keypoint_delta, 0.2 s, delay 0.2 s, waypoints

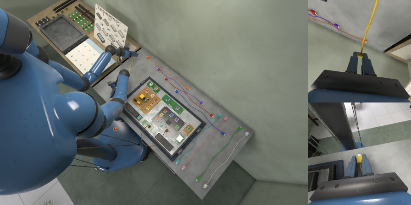R -390 1124 534, -54 67 -51, -70 -1 72, 17. L -209 1034 880, 70 62 35, -62 30 72, 17. Base. Camera 1155, -5 92 39, 100 6 0

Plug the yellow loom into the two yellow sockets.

R543450490483525557506516530 L496513504475515504461522539 B500500500
